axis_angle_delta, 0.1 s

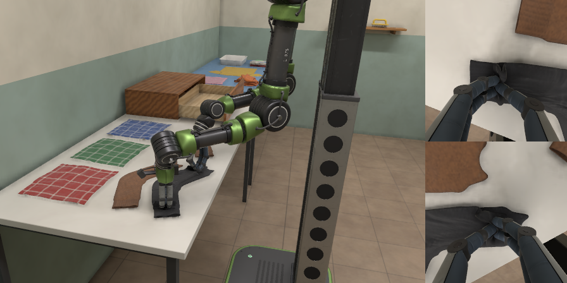R 368 90 25, 0 0 -100, -55 -84 0, 0, tips 0 -8 145, 12 2 147, -12 2 145. L 396 378 24, 0 1 -100, 41 -91 -1, 0, tips 0 7 145, 12 -3 146, -12 -4 146. Base. Camera 35 1324 642, 20 -91 -37, -97 -23 3

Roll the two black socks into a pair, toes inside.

right position: -0.3 -0.3 -0.2; thumb: 0.0 1.6 -0.9; index: 0.0 -1.1 -0.9; middle: 0.0 -0.9 -0.6
left position: -0.2 0.3 -0.2; thumb: 0.0 -1.6 -1.0; index: 0.0 1.0 -0.7; middle: 0.0 1.1 -0.6
base: 0.0 0.0 0.0
